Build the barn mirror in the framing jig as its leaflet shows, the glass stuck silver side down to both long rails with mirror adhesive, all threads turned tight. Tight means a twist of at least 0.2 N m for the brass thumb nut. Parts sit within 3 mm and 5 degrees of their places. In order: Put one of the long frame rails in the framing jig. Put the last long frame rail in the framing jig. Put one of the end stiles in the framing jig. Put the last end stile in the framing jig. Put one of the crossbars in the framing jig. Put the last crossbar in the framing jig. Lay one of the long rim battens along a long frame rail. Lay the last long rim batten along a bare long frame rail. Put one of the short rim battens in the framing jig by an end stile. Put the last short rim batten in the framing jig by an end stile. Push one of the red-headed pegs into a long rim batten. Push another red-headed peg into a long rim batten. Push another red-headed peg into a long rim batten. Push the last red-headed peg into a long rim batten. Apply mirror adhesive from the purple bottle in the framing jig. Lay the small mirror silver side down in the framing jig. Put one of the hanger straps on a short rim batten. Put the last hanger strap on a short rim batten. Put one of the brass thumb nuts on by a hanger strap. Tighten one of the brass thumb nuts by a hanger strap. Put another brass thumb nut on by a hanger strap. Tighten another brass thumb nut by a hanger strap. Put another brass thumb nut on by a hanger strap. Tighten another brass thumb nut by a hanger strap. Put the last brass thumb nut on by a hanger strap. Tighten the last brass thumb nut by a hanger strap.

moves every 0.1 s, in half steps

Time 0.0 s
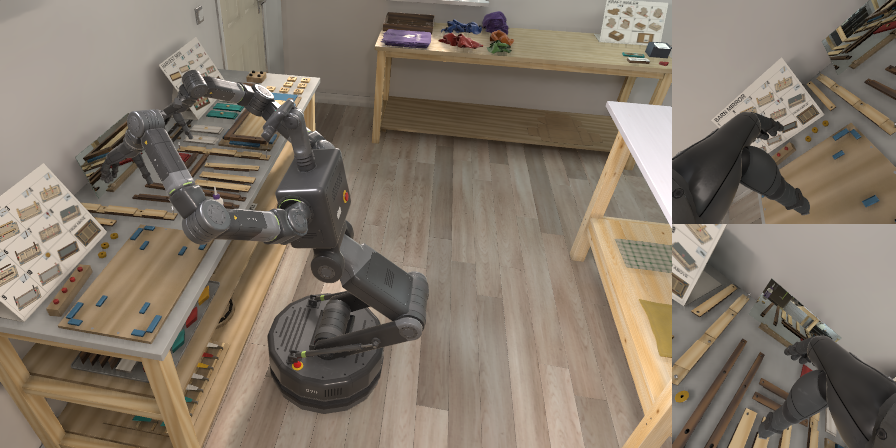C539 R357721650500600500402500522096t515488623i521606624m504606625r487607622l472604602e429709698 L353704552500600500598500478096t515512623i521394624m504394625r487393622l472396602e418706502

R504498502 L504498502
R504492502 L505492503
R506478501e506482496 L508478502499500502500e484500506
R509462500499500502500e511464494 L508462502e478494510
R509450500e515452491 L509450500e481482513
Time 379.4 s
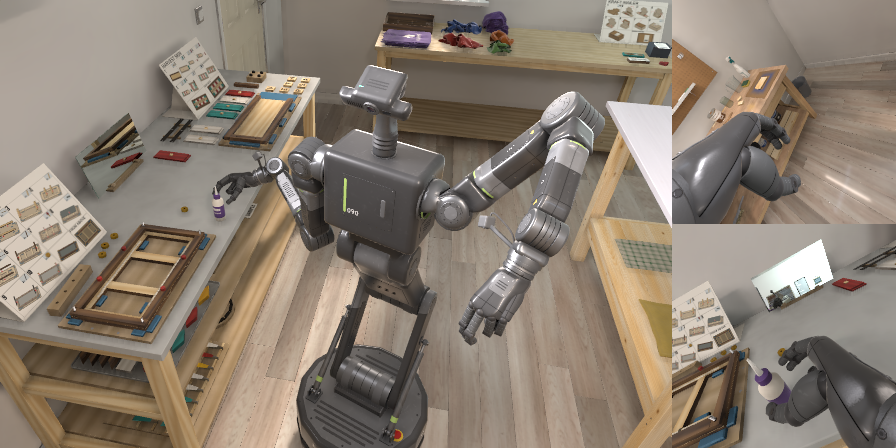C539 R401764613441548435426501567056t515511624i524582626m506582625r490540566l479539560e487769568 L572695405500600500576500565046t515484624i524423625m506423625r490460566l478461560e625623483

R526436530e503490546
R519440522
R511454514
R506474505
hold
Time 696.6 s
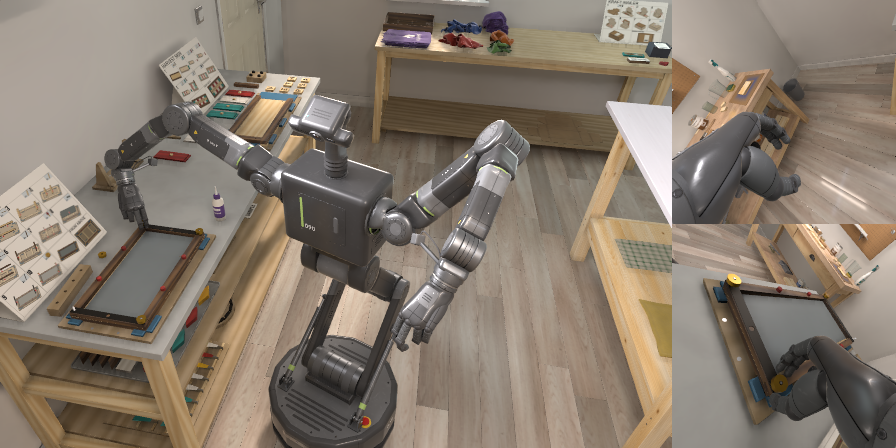C539 R336770584499600498552499414031t514524624i524570626m506570625r490540566l478539559e384679597 L543717418500600500576500566046t515484624i524423625m506423625r490460566l478461560e597646497

R501498498500454500500
hold
hold
hold
hold
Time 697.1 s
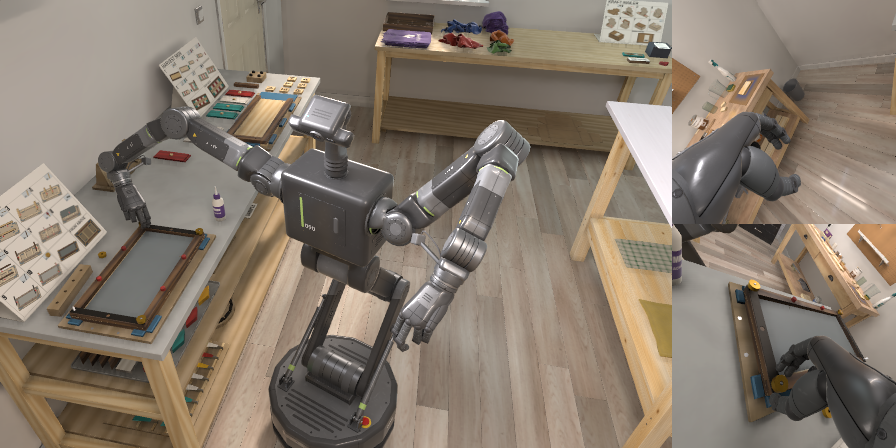C539 R336770584500600498562499421031t514524624i524570626m506570625r490540566l478539559e382683597 L543717418500600500576500565046t515484624i524423625m506423625r490460566l478461560e597646497

R498500495503502499500t501503500i500497500m500497500
R498500495503506499500t501505500i500494500m500495500
R498498495503512499500t500505500m500495500
R500496496502524501500t500505500i500495500m500495500
R502496496500558500500t500504499i499498499m500498499
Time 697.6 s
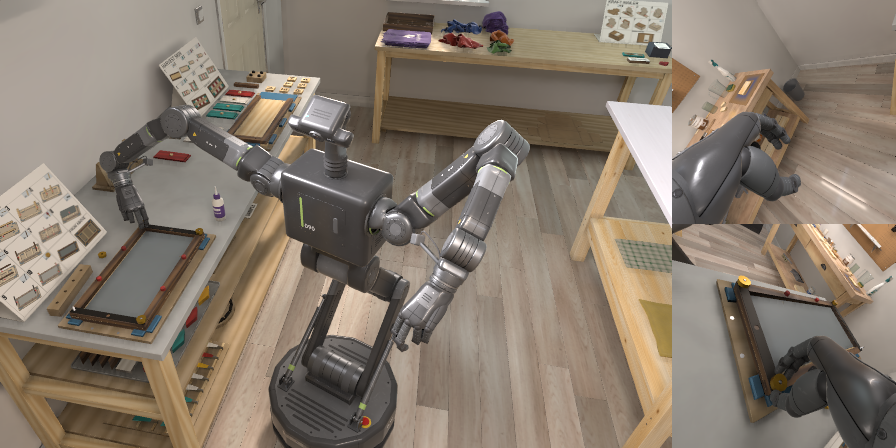C539 R336770584500600500554500416021t515528625i524564626m506564626r490540566l478539559e383682597 L543717418500600500576500565046t515484624i524423625m506423625r490460566l478461560e597646497

R502498496500590500500t502515495i499493497m500494497r500500498l501500498
R501498498500606500500t504526491i498489496m500490495r500500497e537438506
R502496496500610500500t505528489i498487496m500489495l501501497
R503496495500610500500t505529488i498486495m499489495r500500497
R501496494500610500500i498485495m499489495r500500497l501500498
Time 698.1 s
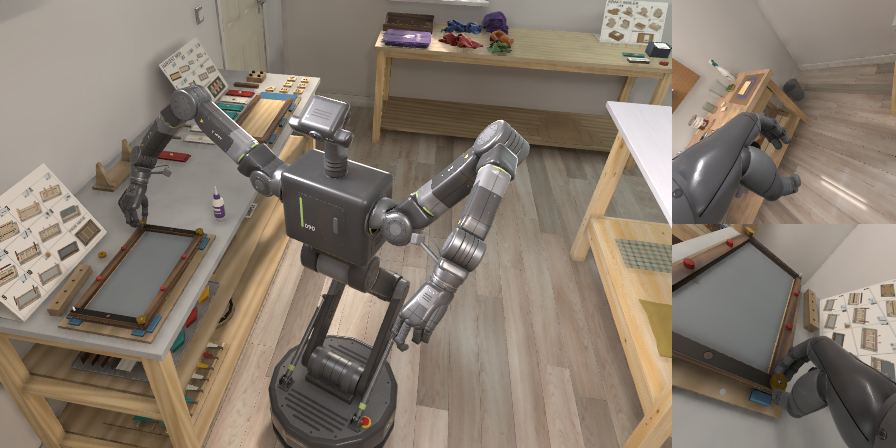C539 R336771584500600500457500410016t513531624i524562625m506561624r490540562l479540556e392667599 L543717418500600500576500565046t515484624i524423625m506423625r490460566l478461560e597646497

R501494494499610502500t505527490i498486496m499490496r500500497l500500498
R500494496499608502500t506524492i497488496m500491497r500500497l500500498
R501496494500586500500t506520493i497490496m500495498l500500498
R503496495501562498500t506515495i498492497m500498499r499501497l500501498
R503498493501550498500t505511497i499494498m501500500l500501498
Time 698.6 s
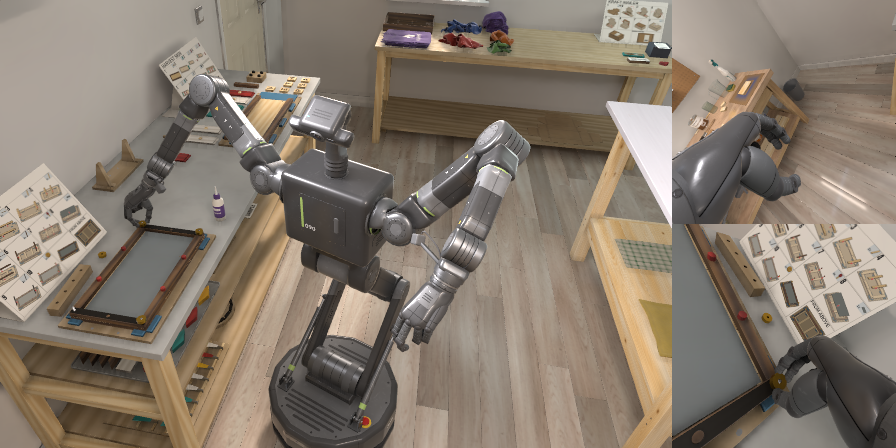C539 R336770584500600500406500466016t514531624i524564625m505561624r490541557l479540553e404663610 L543717418500600500576500565046t515484624i524423625m506423625r490460566l478461560e597646497

R502498492500548500500t504508498i499494499e532550574
R500496491500560500500t504509498i498492498r500501499l500501499e513546548
R500496491502580501500t504512497i498491498m500496499r500502499l500501499e491544524
R498496490502598501500i498491497
R497498492502606501500
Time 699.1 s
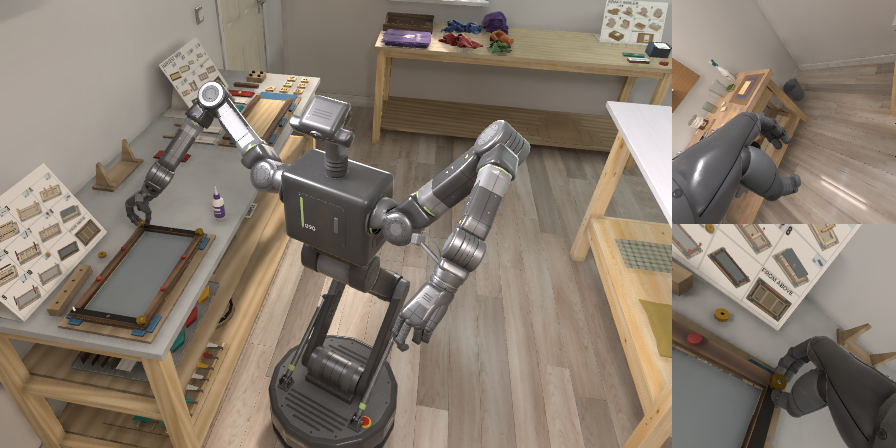C539 R336770584500600500403500526017t514530624i524563625m506561624r490542556l478542551e406675622 L543717418500600500576500566046t515484624i524423625m506423625r490460566l478461560e597646496

R497496492500608500500t504512497i498493498m500498499
R496496494500610500500t504512497m500499499
R496496494502590501500t504511497i499494498
R496496494502548501500
Rt505512496i499493498
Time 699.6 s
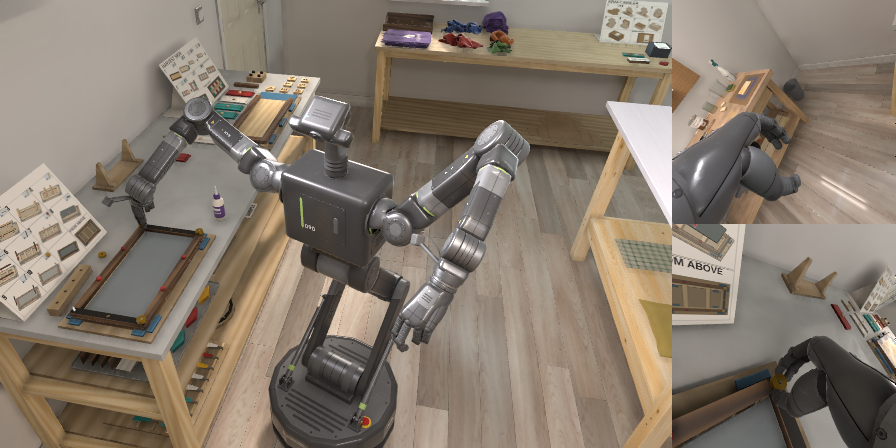C539 R336770584500600500451500587018t514530624i524563625m506562624r490543556l478542551e393687616 L543717418500600500576500565046t515484624i524423625m506423625r490460566l478461560e597646497

Rt505514496i499492498m500496499
Rt505516495i498491497m500495498
Rt502509498i499495498m500498499
R495496496499498502500t500501500i500499500m500501500
R495496496499492502500t500499500i500501500
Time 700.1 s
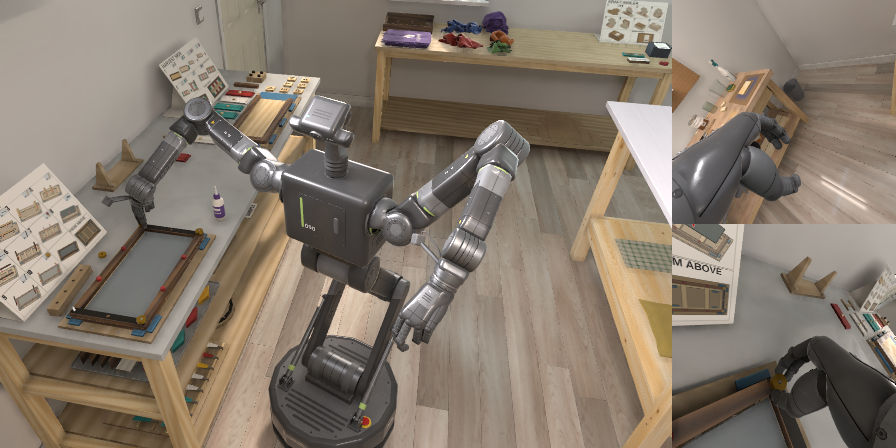C539 R336770584500600500451500587019t514529624i524564625m506562624r490543556l478542551e393687616 L543717418500600500576500565046t515484624i524423625m506423625r490460566l478461560e597646497

R495496496500488500500t500498500i500502500m500502500
R497498497500468500500t500498500i500502500m500502500
R497498497500430500500t501498500i500503500m500503500
R499496497500402500500t501496500i500505500m500505500r500498502l500499501
R503496499499392502500t501497500i500504500m500505501r500498506l500499503
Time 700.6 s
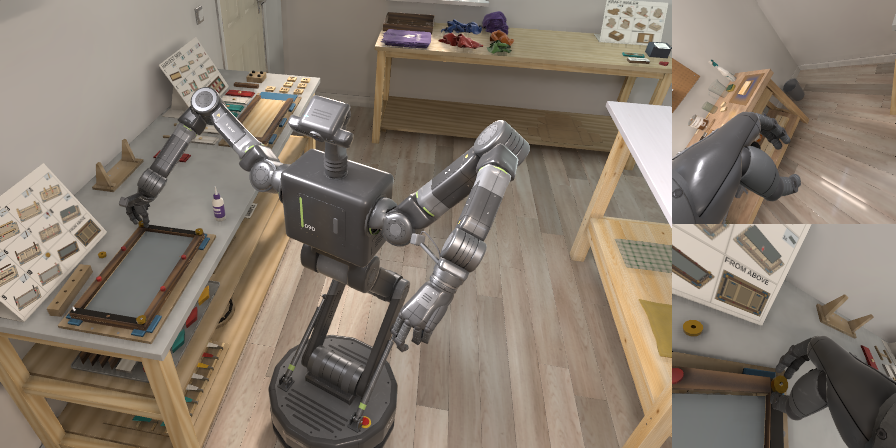C539 R336770584500600500413500549029t514524624i524569625m506567624r490541557l478541552e400679619 L543717418500600500576500565046t515484624i524423625m506423625r490460566l478461560e597646497

R503498499499392502500r500500505l501497504
R502498496500396500500r500500503l501499505
R500498496498408499500r500500502
R499498497498424499500r500500502l500500503
R496496498499440502500r500500502
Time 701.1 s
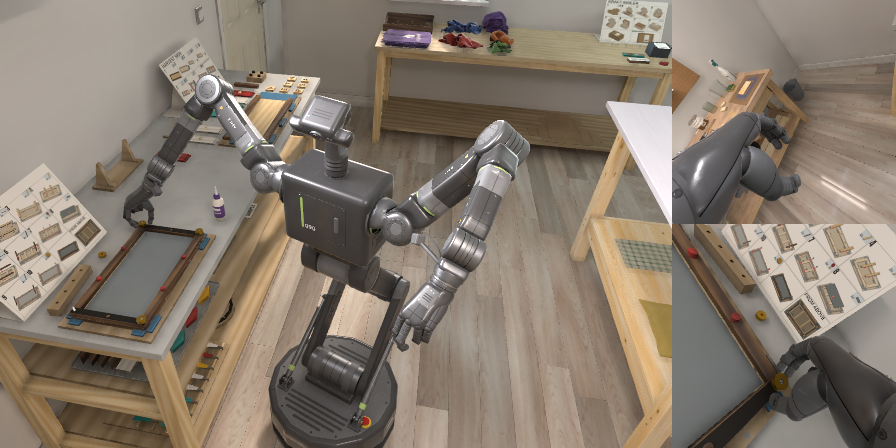C539 R336770584501600500405501469031t515523624i524570625m506569625r490541563l478539558e407666616 L543717418500600500576500566046t515484624i524423625m506423625r490460566l478461560e597646496

R495494497498448504500r500500502l500500502e465456418
R497496497499450502500r500500502
R501498498498436499500
R501498498498412499500r500499501
R503500499500396500500r500499501
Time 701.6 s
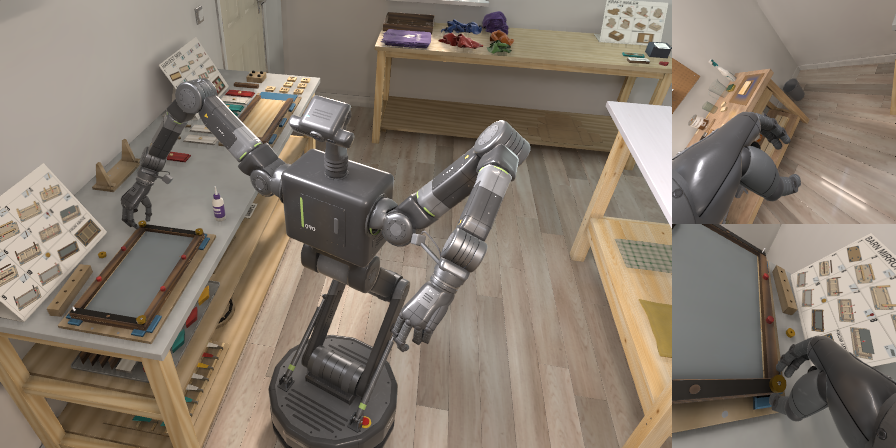C539 R336770584500600500442500418031t515523624i524570625m506569625r490540566l478539559e397662599 L543717418500600500576500565046t515484624i524423625m506423625r490460566l478461560e597646497

R501502498500390500500
R501500498499390497500
R502498496499388497500
R500498496498392499500
R500498496500392500500
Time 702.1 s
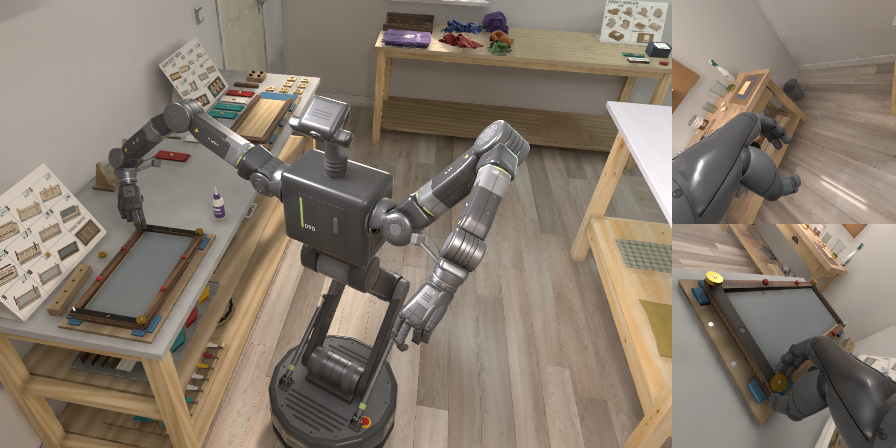C539 R336770584500600500538500408031t515523624i524570625m506570625r490540566l478539559e386677598 L543717418500600500576500565046t515484624i524423625m506423625r490460566l478461560e597646497

R501498498500420500500
R501498498500462500500
hold
hold
Ri500499500
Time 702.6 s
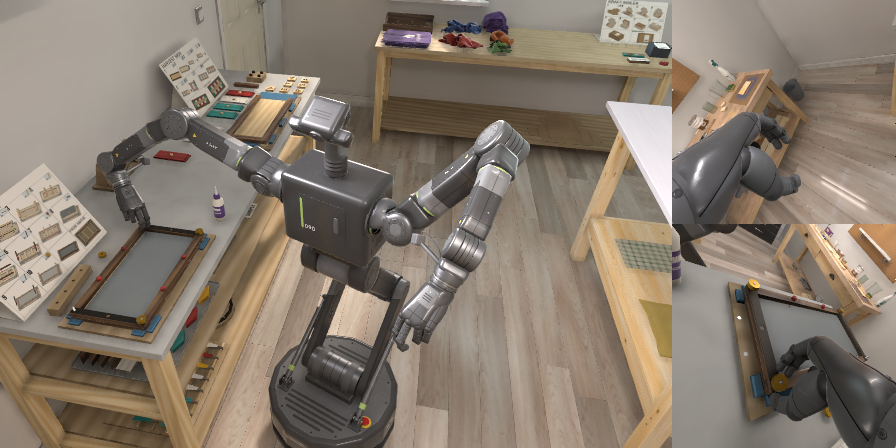C539 R336770584500600500561500421031t515523624i524570625m506570625r490540566l478539559e382683597 L543717418500600500576500565046t515484624i524423625m506423625r490460566l478461560e597646497

R502498496500502500500t500505500i500495500m500495500
R502498496500506500500
R502498496500514500500t500505500i500495500m500495500
R502498496500524500500t500504500i500496500m500497500
R502498496500556500500t501508498i499496499m500496499r500500499
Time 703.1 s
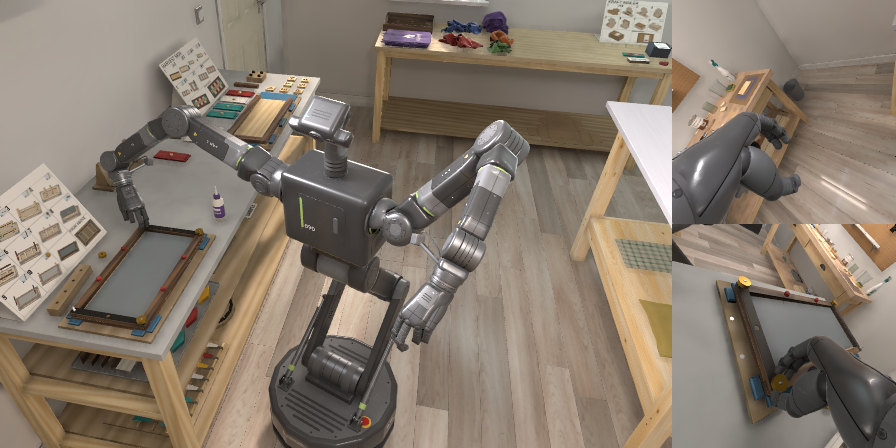C539 R336770584500600500549500413020t514528625i524563626m506564625r490540566l478539559e383682598 L543717418500600500576500565046t515484624i524423625m506423625r490460566l478461560e597646497

R502498496500590500500t502519494i498492497m500492496r500500497l501500497e530446507
R502496496500606500500t503523492i498490496m500490495
R502496496500610500500t504523492r500500497
R502496496500610500500t504526490i498488496m499488495r500500497l501500498
R500496496500610500500t505526490l501500498
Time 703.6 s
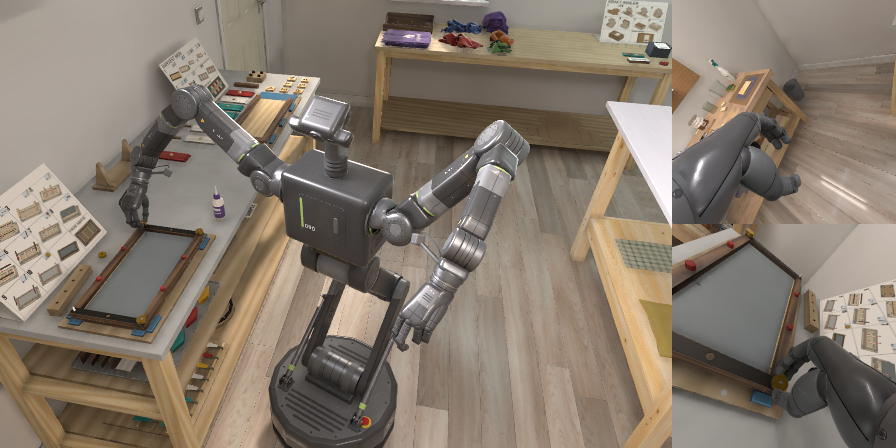C539 R336770584501600499466500406017t514530624i523562625m506563625r490540562l479539556e393667600 L543717418500600500576500565046t515484624i524423625m506423625r490460566l478461560e597646497

R498494495499612502500t505525491r500500497l500500498
R498494495499608502500t504524492m500489496l500500498
R500496496500588500500t504522492i499489497m501491497r500501497l500500498
R501496498503564499500t503520493i499491497m501493497l500501498
R502498496503554499500t503517495i499493498m500493497
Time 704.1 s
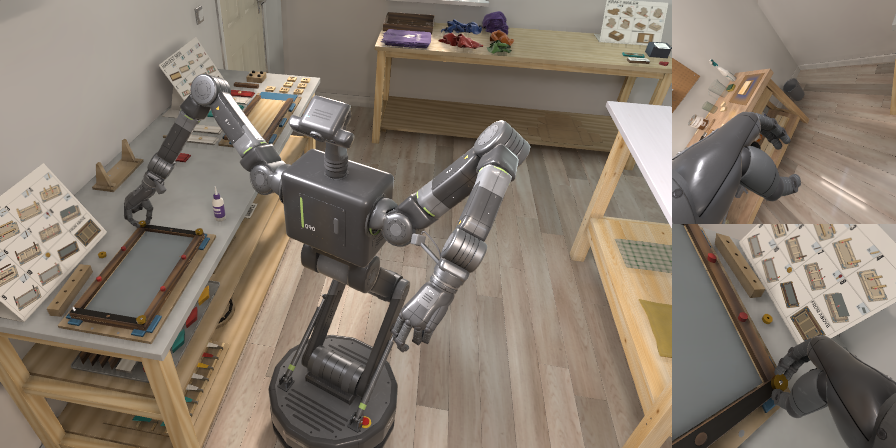C539 R336770584500600499407500463017t514530624i524562625m507563625r490541558l479540553e405663611 L543717418500600500576500566046t515484624i524423625m506423625r490460566l478461560e597646497

R502498496500554500500t503512497i499495499m499494498r499501498l500501499e526548567
R501496498500568500500t504507498i499498499m499496498l500501499e504534530
R498496499503588499500i499497499m500495498r500501499
R499496497502604501500t503506499m500494498r500502500
R499498497502608501500t503509498i499495499m500493498
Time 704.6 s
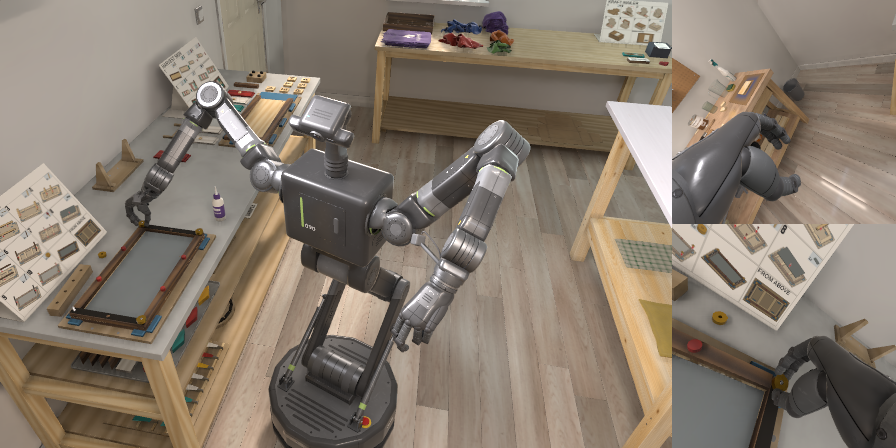C539 R336770583499600499408500540018t514530624i524563625m506564626r490543556l478541551e405675621 L543717418500600500576500566046t515484624i524423625m506423625r490460566l478461560e597646496

R500498500503610499500t503513496i499493498m500491496
R500498500501610498500t505516496
R501500498501580498500t506516495m499492496r500500499
R501498498503536499500t507517495i498493498m499491497
hold
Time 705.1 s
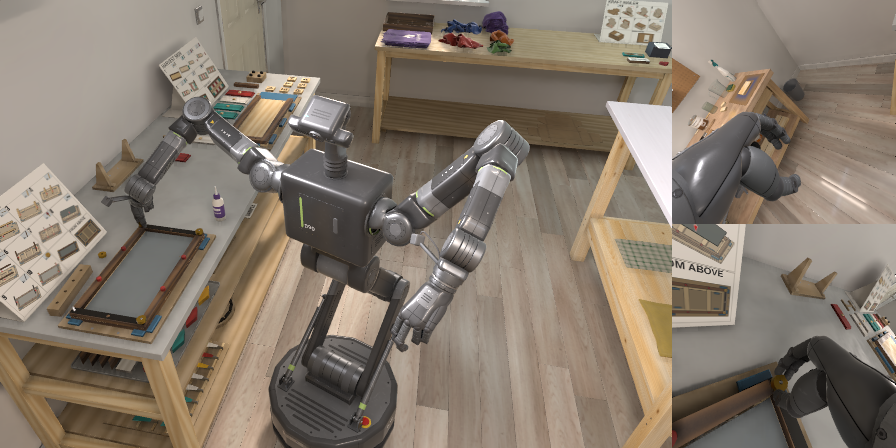C539 R336770583499600500452500588017t511530624i524562625m506564625r490543556l478541551e393686616 L543717418500600500576500565046t515484624i524423625m506423625r490460566l478461560e597646497

Rt508516495
Rt507514496i499494498m500492497
R501498498500500500500t503506498i500497499m500496498
R501498498500498500500t499500500i500501500m500501500
R501498498500492500500t500499500
R501498498500486500500t500499500i499502500m500502500
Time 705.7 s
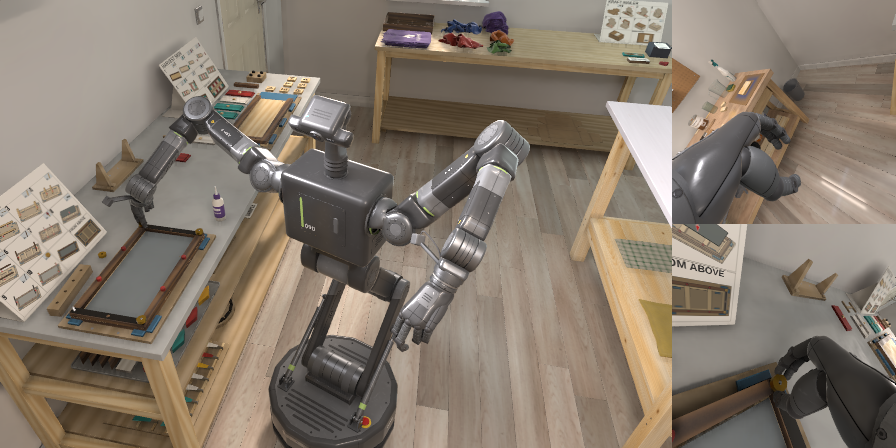C539 R336770584499600500449500586020t511528624i524564625m506564625r490543556l478541551e394685616 L543717418500600500576500565046t515484624i524423625m506423625r490460566l478461560e597646497

R499498497500458500500t501498500i500502500m500503500
R499498497500420500500t500497500i500504500m500504500
R501498498500396500500t502496500i500505500m500504500r500498504l500500503
R503498497500390500500t502497500m500503500r500499504l500499503
R502498496500392500500t503498500r500500505l501498506
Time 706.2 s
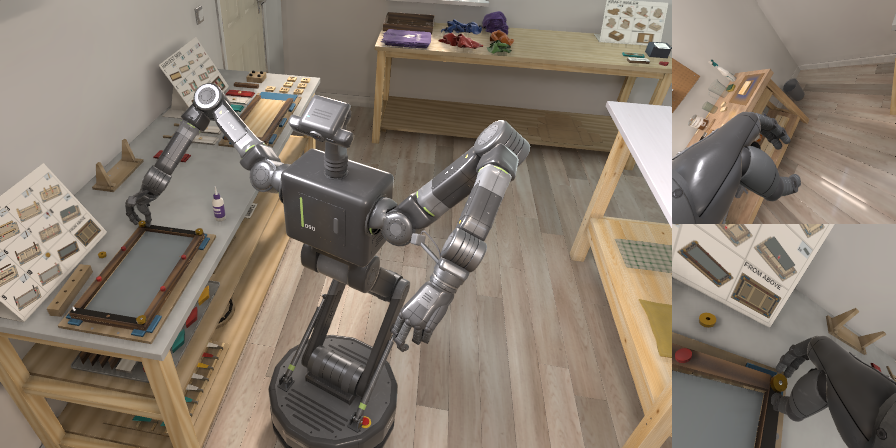C539 R336770584500600500406500533030t513524624i524569625m506569625r490541559l478541554e404675620 L543717418500600500576500565046t515484624i524423625m506423625r490460566l478461560e597646497

R502498496500396500500r500499505
R501498498500404500500r500499505l500500503
R496496498499416502500r500499503l500500502
R495494497498426504500r500500502e465452418
R495496496499420502500
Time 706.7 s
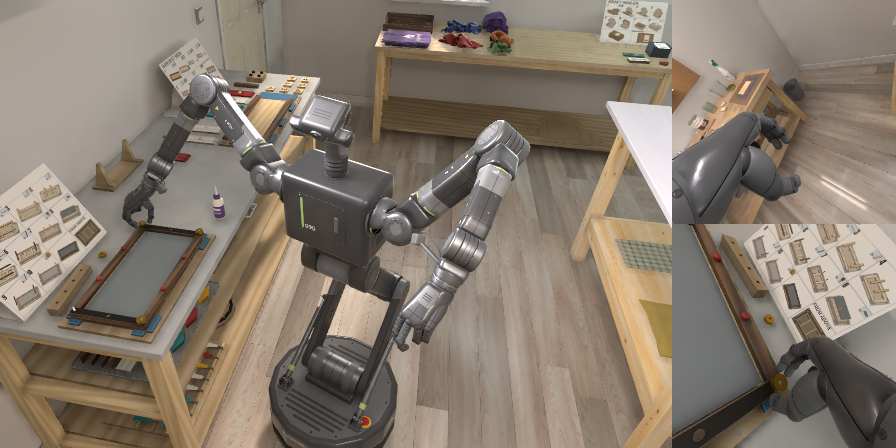C539 R336770584499600500411499454031t515523624i524570625m506570625r490540565l478539559e404662609 L543717418500600500576500566046t515484624i524423625m506423625r490460566l478461560e597646496

R502498496500406500500r500500501l500500501e459508459
R503500499501396498500
R502500501501392498500
R501500498501390498500
R499500497500390500500
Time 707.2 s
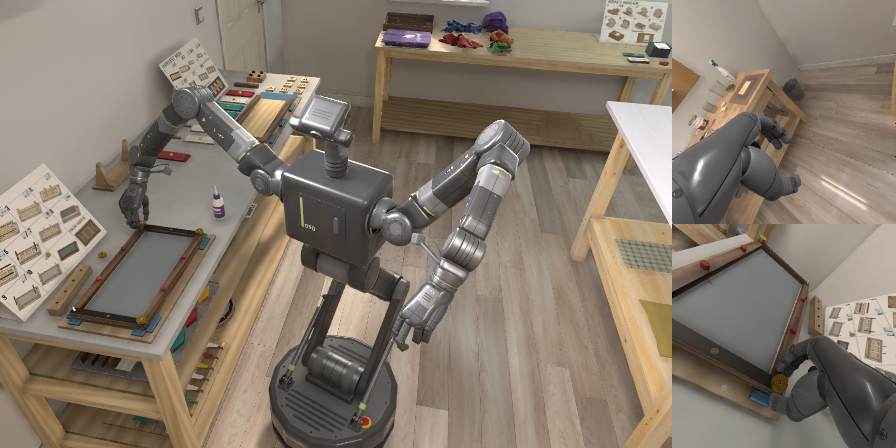C539 R336770584499600501475500403031t515523624i524570625m506570625r490540566l478539560e392670602 L543717418500600500576500565046t515484624i524423625m506423625r490460566l478461560e597646497

R500500496500392500500
R502498496501392498500
R501498498501410498500
R500498500501454498500
hold
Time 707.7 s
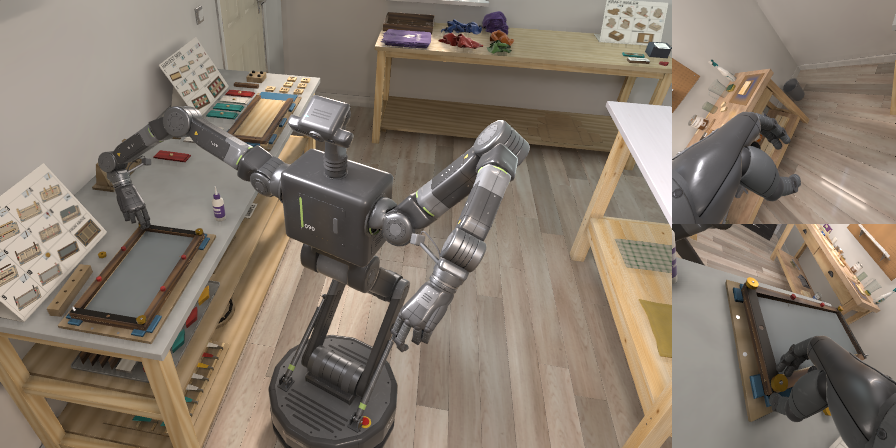C539 R336770584499600500561500421031t515523624i524570625m506570625r490540566l478539560e383683599 L543717418500600500576500565046t515484624i524423625m506423625r490460566l478461560e597646497

hold
hold
hold
R500498496500502500500t500501500i500498500m500497500
R499498493500504500500t500504500i500496500m500495500
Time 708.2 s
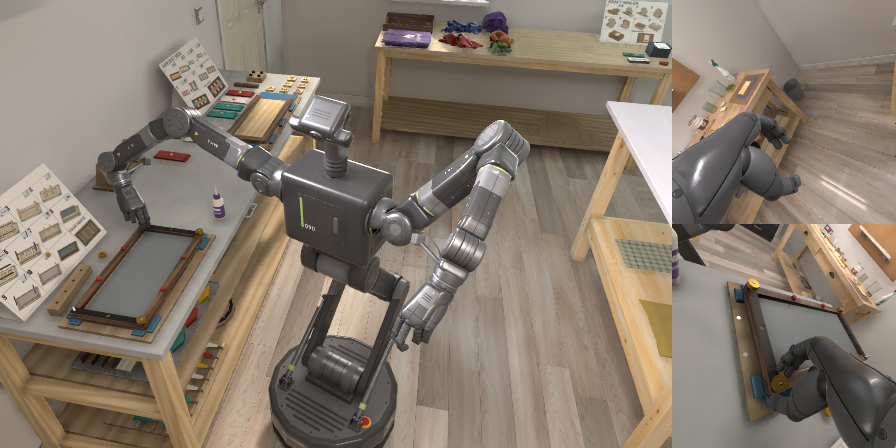C539 R336770584500600500560500420029t515524624i524569625m506568625r490540566l478539560e383684599 L543717418500600500576500565046t515484624i524423625m506423625r490460566l478461560e597646497

R501498494500506500500i500496500m500495500
R500498496500512500500t500504500i500495500m500495500
R501498498500528500500t500499500i500495500m500495500
R501498498500544500500i500495500m500495500
R501498498500554500500i500495500m500499500
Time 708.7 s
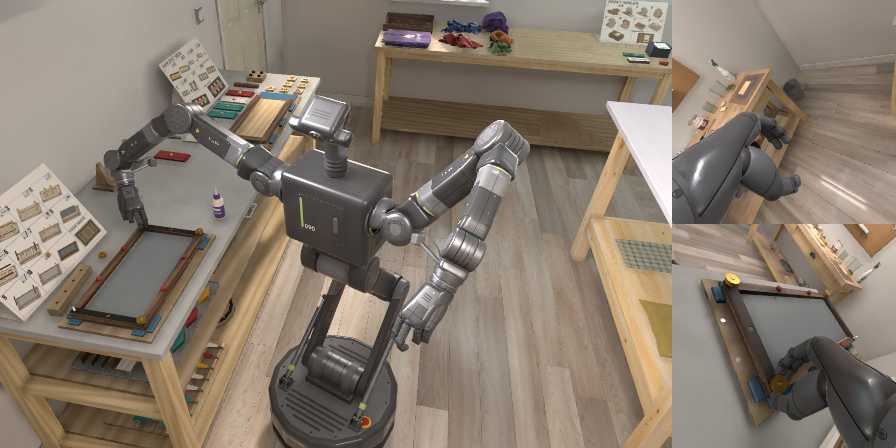C539 R336770583500600500539500408021t515525624i524562626m507562626r490540566l478539560e385681600 L543717418500600500576500566046t515484624i524423625m506423625r490460566l478461560e597646497

R501498498500556500500t501505499i499498499m500496498
R498498499500556500500t502519495i498492497m499490495r500500498l501500498
R498498499500554500500t503530489i498487494m499484492r500500497
R499496497501554503500t503524492i498488495m499487494r500500497l501500497
R497496497501554503500t506524492i497487496m499486494r500500497e522464499
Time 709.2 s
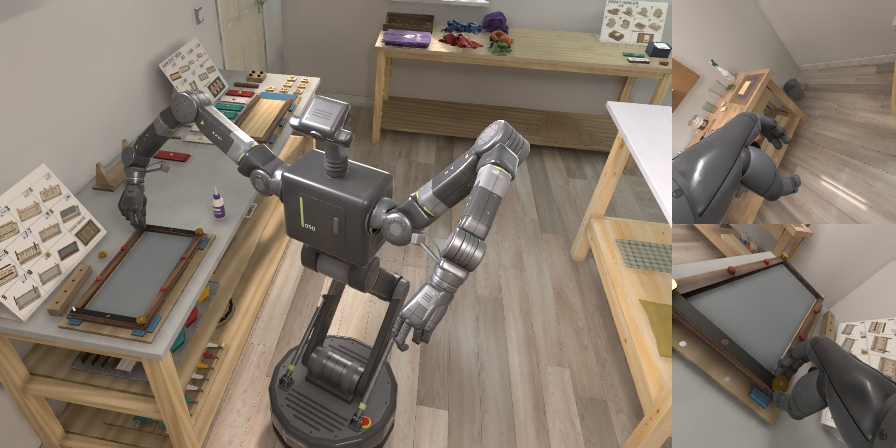C539 R336770583500600500490500401016t510529623i524559624m506562625r490540563l479539557e391672603 L543717418500600500576500565046t515484624i524423625m506423625r490460566l478461560e597646497

R497496497500554500500t508528490i497487495m499484493r500500497l501500498
R499496497500550500500t510531488i497485494m499483492r500500497l500500498
R501498498502532501500t511531487r500500497l500500498
R500498500502514501500t512531487l500500498
Rt513531487r500501497l500501498
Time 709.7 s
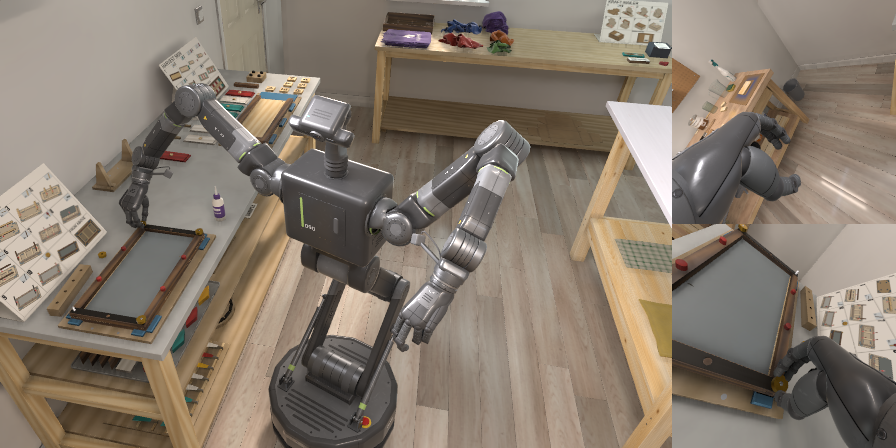C539 R336770583500600500461500408015t509530623i524559625m506561625r490540559l479540554e395667602 L543717418500600500576500566046t515484624i524423625m506423625r490460566l478461560e597646497

hold
R499498497500504500500
R499496497500522500500t514531487r499501499l500501498
R499496497500542500500
R499496497500554500500
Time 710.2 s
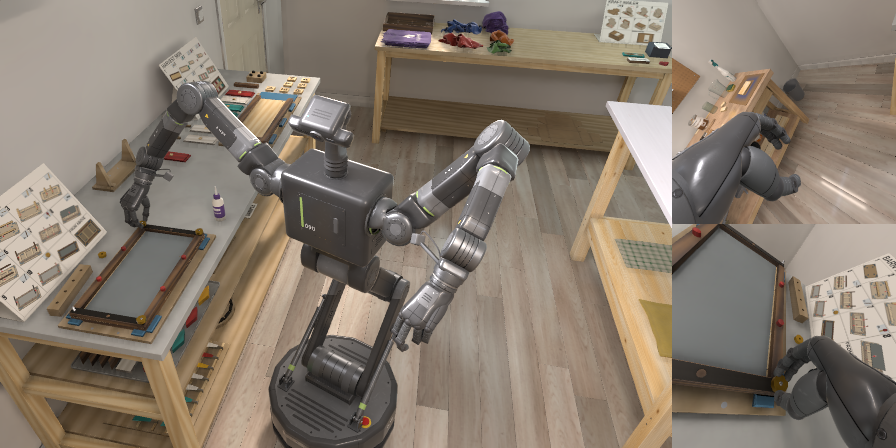C539 R336770583500600500444500417015t510530623i524559625m506561625r490542557l478541551e396665603 L543717418500600500576500565046t515484624i524423625m506423625r490460566l478461560e597646497

R499498497500554500500t514531486i496485493r500501499
R501498498502534501500
R501498498502514501500t516531486r500501499
hold
hold
hold
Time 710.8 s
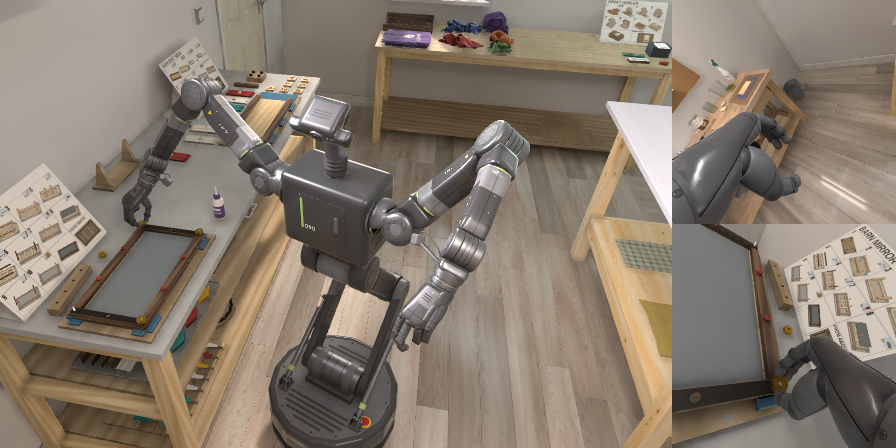C539 R336770583500600500429500430016t510530623i523560624m506561625r490543556l478541551e400662604 L543717418500600500576500565046t515484624i524423625m506423625r490460566l478461560e597646497

R501498498500500500500
Rt517532486i498483493
hold
hold
hold
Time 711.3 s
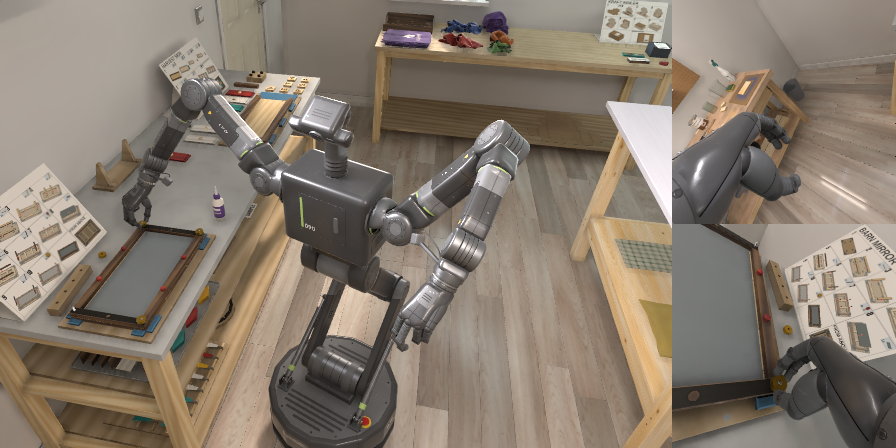C539 R336770584499600500429500429015t512530623i525560625m506560625r490543556l478541551e400663604 L543717418500600500576500565046t515484624i524423625m506423625r490460566l478461560e597646497

R503498495500526500500
R503498495500548500500
R503498493500556500500t515532486i495481492m500489495
R503498493500554500500
R502498496500534500500
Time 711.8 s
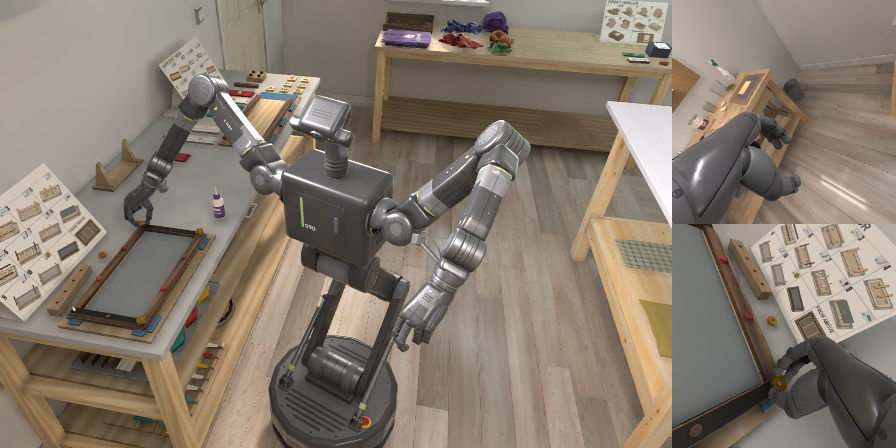C539 R336770584499600500409499459015t519530624i526559624m506560625r490543556l478541551e405663611 L543717418500600500576500565046t515484624i524423625m506423625r490460566l478461560e597646497

R500498496501514498500t508532486m499485492
R500498496501504498500
hold
R501498498500500500500t497524489i495486493
R504498500t491513494i496487495m501484493
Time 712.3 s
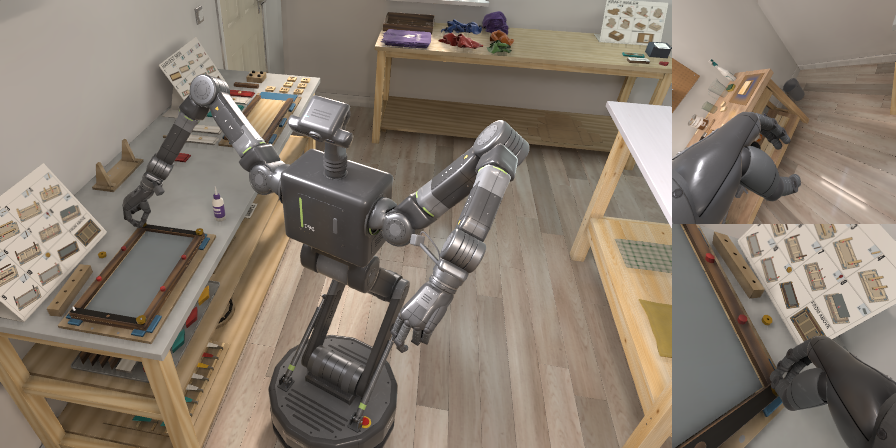C539 R335770583500600500407500464000t529549617i524555623m504557624r490543556l478541551e405664612 L543717417500600500576500566046t515484624i524423625m506423625r490460566l478461560e597646497

Rt491512495
hold
hold
R506498505500498500500t494511495m500485493
Rt493501500i500496498m500493496r500499502l500500502
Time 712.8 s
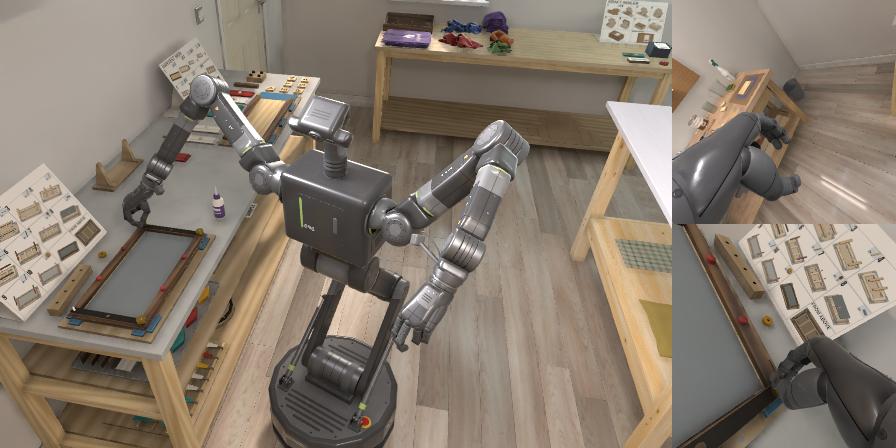C539 R335770582500600499407499463000t529549618i522555624m506557625r490543556l478541551e405664612 L543717418500600500576500566046t515484624i524423625m506423625r490460566l478461560e597646497

R506498507502494501500t491485505i501508501m500506499r500498507l500499503
R506498505503492499500t490474506i501515501m500512500r500498505l500499505
R506498505503490499500t489471507m501513501r500499507l501499504
R503502508503482499500t486470507
R497506505500452500500t485478502m500502500r500499503l500500502
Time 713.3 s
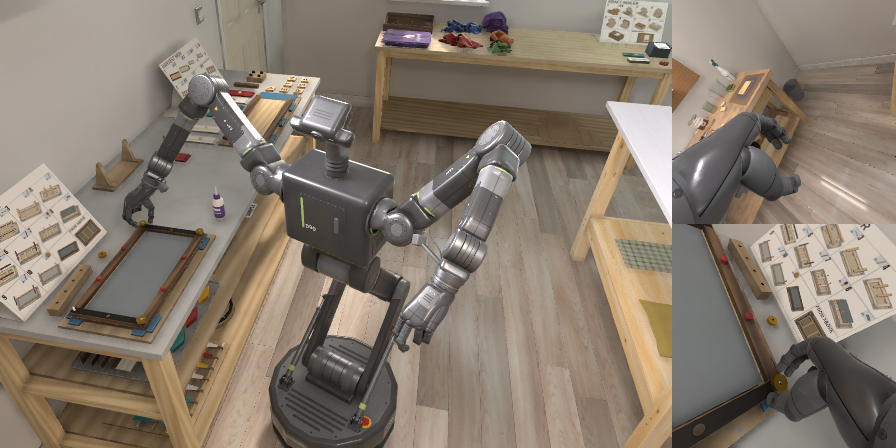C539 R337770584500600501410500456032t518523625i523570625m506571625r490540565l479540556e404662609 L543717418499600500576500565046t515484624i524423625m506423625r490460566l478461560e597646497

R495502497500422500500t495498500r500500501l500500502
R498500495500406500500t501506499m500499500r500500501
R502498496500404500500t503507500l500500501
R503498499501404498500t502504500l500500501
R503498499501404498500
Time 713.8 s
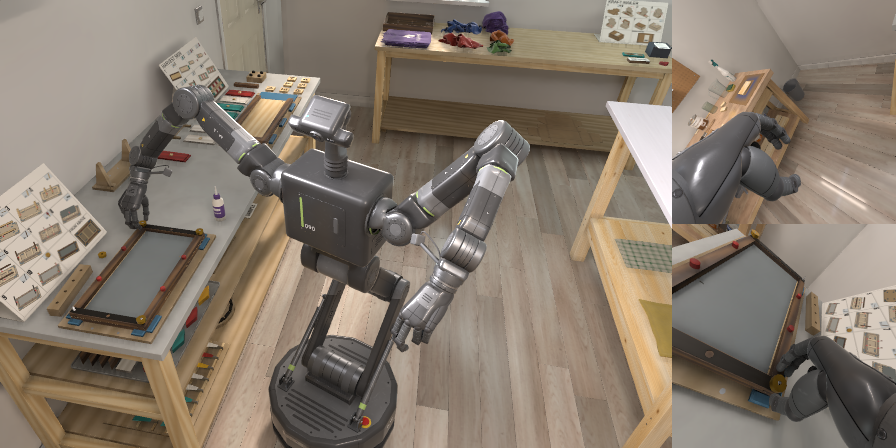C539 R336770584499600501479500402032t515523624i523570625m506570625r490540566l478540559e393668602 L543717418500600500576500565046t515484624i524423625m506423625r490460566l478461560e597646497

R502498496500404500500l501499501
R502498496500406500500
R501498498501404498500
R501498498501412498500
R501498498501444498500
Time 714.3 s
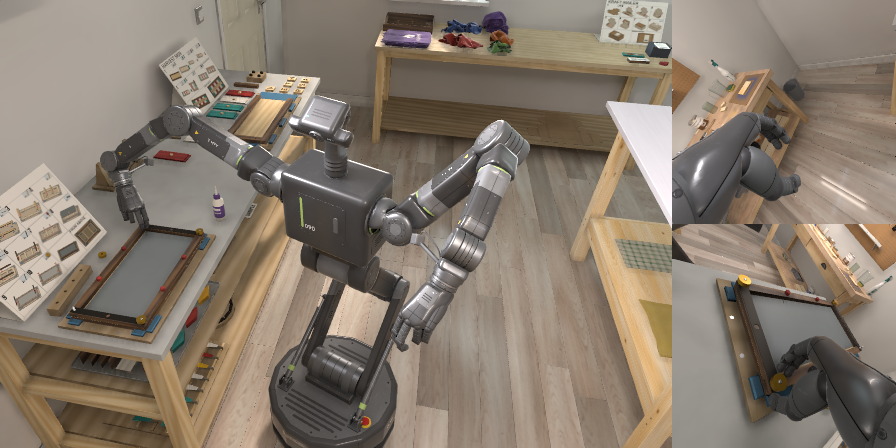C539 R336770584499600500558500418032t515523624i523570625m506570625r490540566l479539559e384682599 L543717418500600500576500566046t515484624i524423625m506423625r490460566l478461560e597646497

R502498496501480498500
R502498496
hold
Rt500503500i500498500m500497500
R502498496500502500500t500505500i500496500m500495500
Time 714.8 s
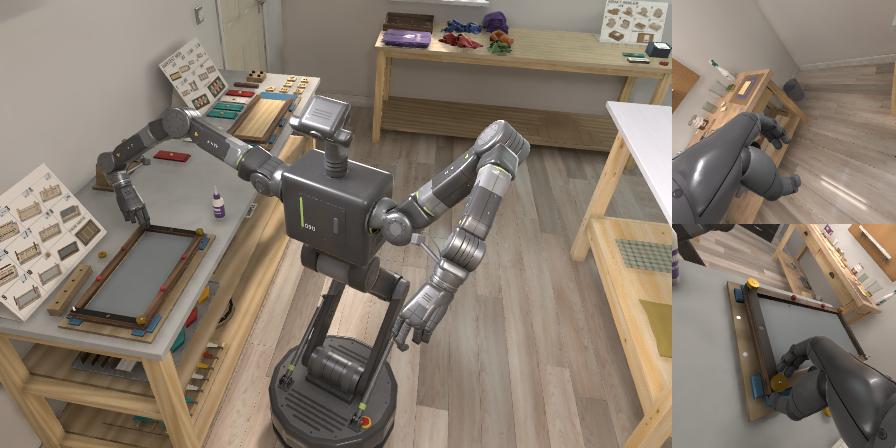C539 R336770584500600500561500420029t515525624i523569625m506568625r490540566l479539559e383684599 L543717418500600500576500565046t515484624i524423625m506423625r490460566l478461560e597646497

R502498496500504500500m500495500
R501496498500508500500t500504500i500496500m500495500
R501496498500512500500t500504500i500496500m500495500
R501496498500528500500t500504500i500496500m500499500
R501498498500544500500t500499500i500498501
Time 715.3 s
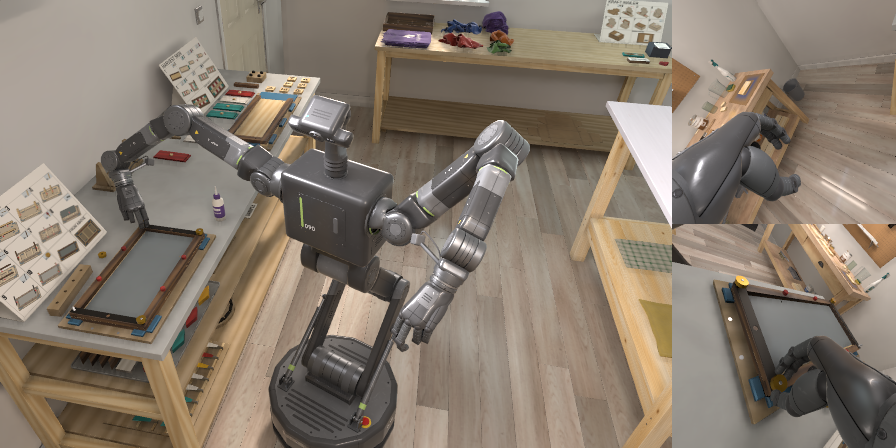C539 R336770584500600500547500412020t514529625i524564625m506564626r490540566l479539559e384682600 L543717418500600500576500565046t515484624i524423625m506423625r490460566l478461560e597646497

R501498498500554500500t502513496i499495498m500493497r500500499l500500499
R502498496500554500500t504525491i498489496m499487495r500500497l500500497
R502498496500556500500t504525491m499488495l501500497
R502496496499554502500t506527490i498489496m499487495r500500497
R502496496499554502500t509530487i498488495m499485493r500500497l501501498
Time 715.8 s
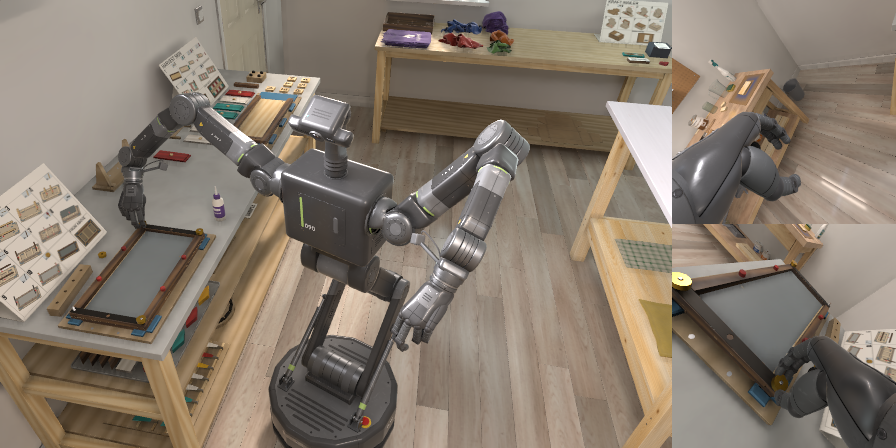C539 R336770584500600499500499400016t509531623i523561624m506563625r490540563l479539556e390674602 L543717418500600500576500565046t515484624i524423625m506423625r490460566l478461560e597646497

R499496497502552501500t511533486i498487495m499483492r500500497l500500498
R499496497502542501500t514533486r500500497l500500498
R502496496500528500500i498486495r500500497l500500498
R502496496500520500500t516531486i497486495m501486493l500501498
R502496496500518500500
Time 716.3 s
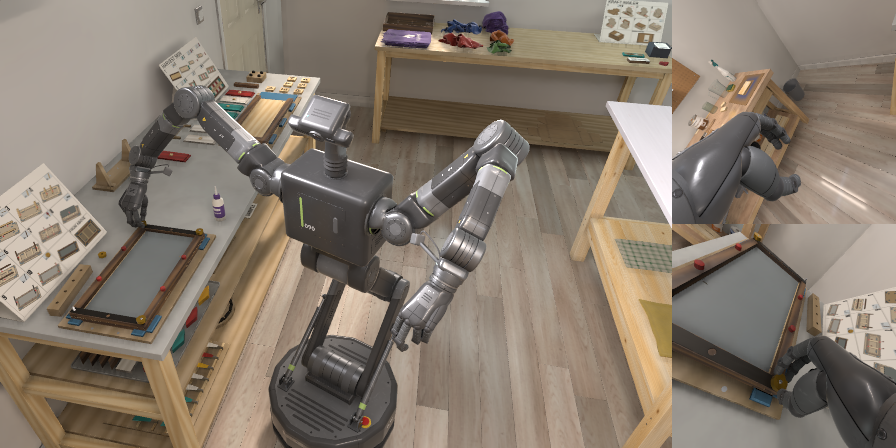C539 R336770584500600500470500405012t507534623i525562625m506561625r490540559l479540553e394668603 L543717418500600500576500565046t515484624i524423625m506423625r490460566l478461560e597646497

R503496495500518500500t518531486i496485494r500501498l500501498
R503496495500518500500e505488494
R503496495500514500500
R503496495502510501500t520531485i496484493r499501499l500501499
R503496495502510501500
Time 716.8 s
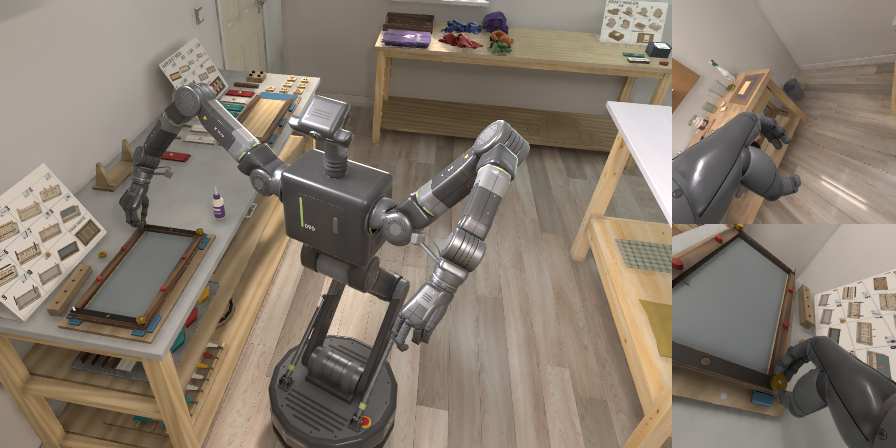C539 R336770584500600500458500409013t507533623i526561624m506561625r490541557l478541551e395666602 L543717418500600500576500565046t515484624i524423625m506423625r490460566l478461560e597646497

R503496495500510500500t522532485r500502499
R502496496500508500500
R500496496500508500500
Rt513533484m499483492
hold
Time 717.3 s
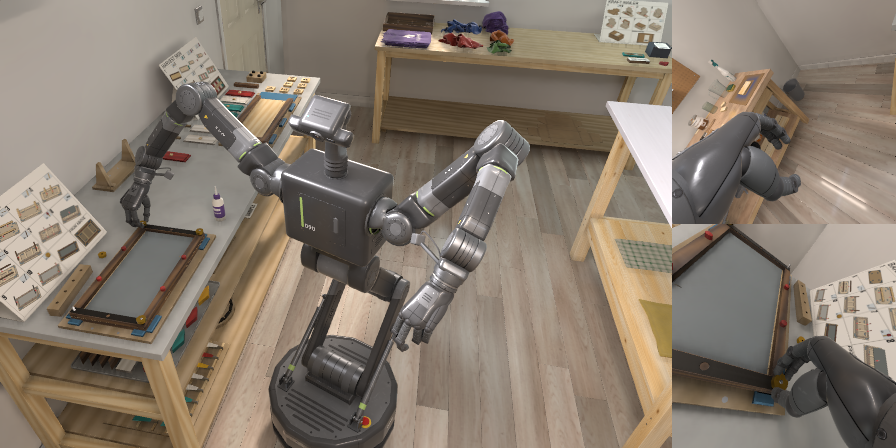C539 R336770584500600500453500412015t515531624i526561624m506562625r490542556l478542550e396665602 L543717418500600500576500565046t515484624i524423625m506423625r490460566l478461560e597646497

R501498498500500500500
hold
hold
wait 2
R500498496500500500500t508521493i497490497m500490496
R500498496500496500500t502504499i499498499m500498499
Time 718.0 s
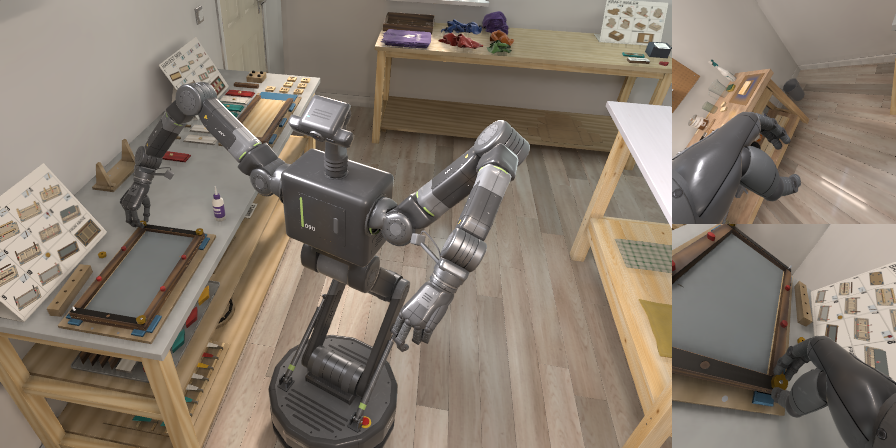C539 R336770584500600500455500411016t515531624i526561624m506562625r490542556l478542550e396666602 L543717418500600500576500565046t515484624i524423625m506423625r490460566l478461560e597646497

R500498496500494500500t500499500i500501500m500501500
R501498498500494500500t500499500i500502500m500501500
R501498498500494500500t501499500i500502500m500502500
R501498498502494501500t501499500i500502500m500502500
R501498498502494501500t501492500i500508500m500507500r500499502l500499502
